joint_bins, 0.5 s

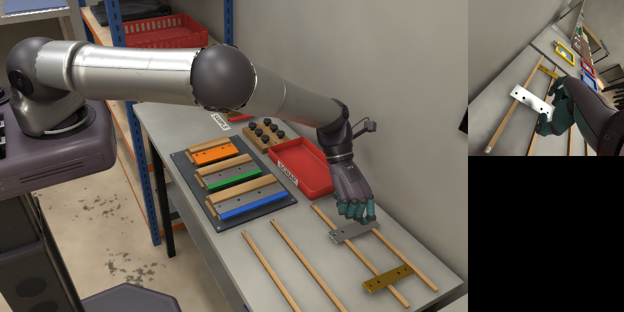R joints 47 83 53 69 76 -74 -60, 599 -302 905, -1 0 -100, -3 -100 0, 26, tips 16 18 106, 16 75 108, 7 43 74, -10 40 66, -22 39 59. Torso joints 838. Base. Camera 76 -731 1552, 36 71 -61, 89 -46 0

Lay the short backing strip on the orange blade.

122 141 123 110 125 136 125 68 128 128 128 128 128 128 128 128 128 128 128 128 128 128 128 128 128 128 128
